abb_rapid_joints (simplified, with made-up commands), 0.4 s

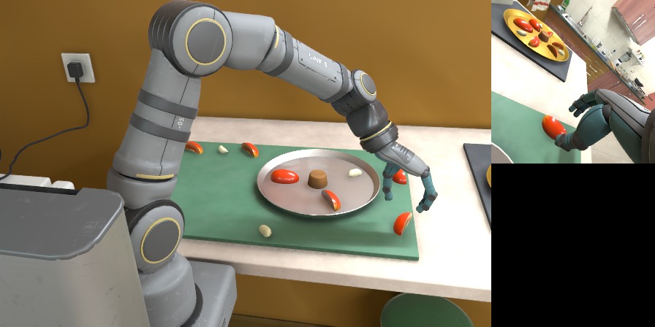R joints 30 21 -15 104 -40 47 92, 325 -379 952, 0 0 -100, -34 -94 0, 44, tips 12 11 105, 18 68 106, 3 68 106. Torso joints 533. Base. Camera -423 -284 1461, 83 22 -51, 22 -97 -5
MoveAbsJ [30.2,21.0,-15.4,104.0,-40.2,46.8,92.1], v10, fine, tool0;
g_MoveTo 44.4;
Set_thumb [12.3,10.8,104.6];
Set_index [17.9,67.9,105.5];
Set_middle [3.5,67.7,105.6];
Set_torso [532.6];
Set_base [0.0,0.0,0.0];

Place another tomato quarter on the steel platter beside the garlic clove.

MoveAbsJ [29.9,23.0,-15.8,105.0,-41.2,44.0,94.0], v20, fine, tool0;
g_MoveTo 33.2;
Set_thumb [12.3,16.8,104.6];
Set_index [17.9,62.9,105.5];
Set_middle [3.5,61.7,105.6];
Set_base [-0.1,0.0,0.0];
